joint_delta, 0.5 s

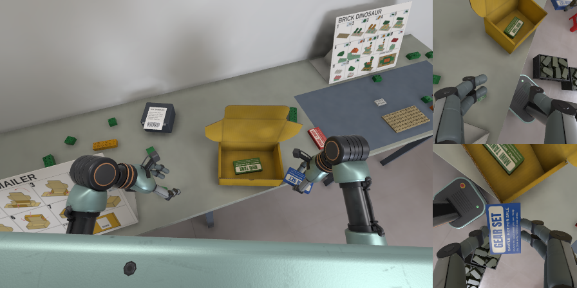R joints -8 15 116 22 -103 38, 381 -268 128, 6 11 -99, 87 -50 0, 51, tips 0 -35 146, 12 33 146, -12 33 146. L joints -23 11 134 36 -91 55, 335 152 186, 23 -47 -85, -76 -64 14, 61, tips 0 40 146, 12 -38 146, -12 -38 146. Torso joints 797. Base. Head 2 60. Camera 118 3 802, 50 2 -87, 3 -100 0

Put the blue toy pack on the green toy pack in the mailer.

R499501500501501501485t500511498i500491498m500491498 L500499500498499499501t500500500i500500500m500500500 B502500637
